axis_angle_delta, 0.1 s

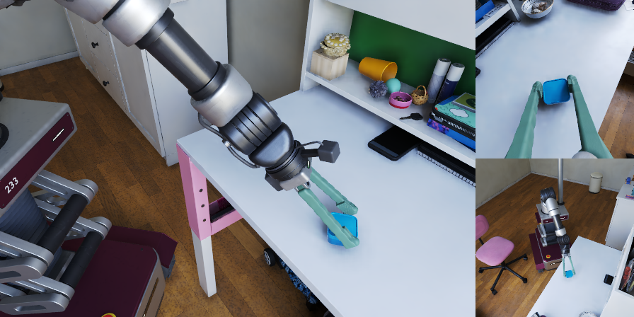R 793 -35 36, 69 -3 -73, -5 -100 0, 55. Camera 675 -447 521, -14 74 -65, 99 17 -1

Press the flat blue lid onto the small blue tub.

position: 0.0 0.1 -1.6; rotation: 0.08 0.99 0.09 0.8; gripper: 4.5
